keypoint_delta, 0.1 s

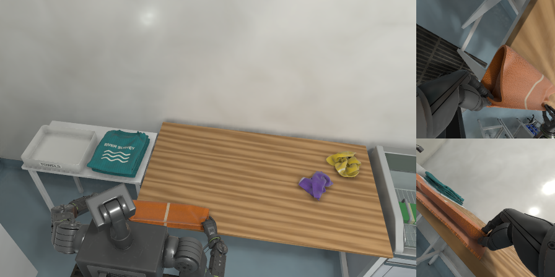R 30 1624 935, -25 71 65, -17 -70 70, 0, tips 13 33 105, 19 44 106, 2 37 105, -10 38 102, -23 73 92. L -369 1626 977, 94 4 -34, -3 -98 -21, 0, tips 10 -36 104, 18 -40 105, 6 -44 107, -11 -38 102, -24 -40 92. Base. Camera 1651, 2 72 69, 100 -3 0

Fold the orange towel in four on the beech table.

R500500500t502519490i498490495m502501497r499506500l500498501 L499500500501501499501501499t505483491i499505497m498504496r500495500l499495501 B500500500
